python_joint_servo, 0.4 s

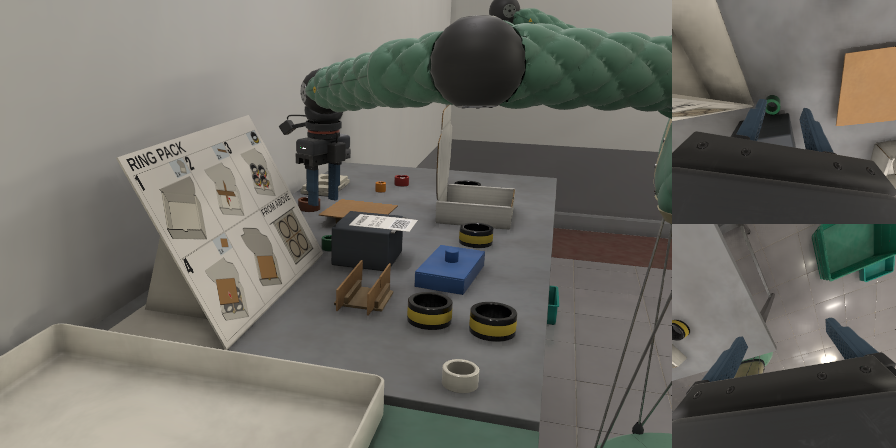R joints 46 75 -26 113 -92 113 -149, 626 -553 249, 0 0 -100, 0 -100 0, 110. L joints 99 56 -107 103 93 -80 29, 778 343 99, 0 0 -100, -30 -96 0, 48. Torso joints 604. Base. Camera 200 1559 457, 39 -87 -29, -91 -41 1
right.servo_j([0.798, 1.309, -0.454, 1.972, -1.607, 1.968, -2.592])
right.gripper.move(0.110)
left.servo_j([1.732, 0.978, -1.862, 1.795, 1.620, -1.388, 0.498])
left.gripper.move(0.048)
torso.move(0.604)
base.move(0.000, 0.000, 0.000)

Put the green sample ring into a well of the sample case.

left.servo_j([1.733, 1.015, -1.860, 1.834, 1.608, -1.394, 0.805])
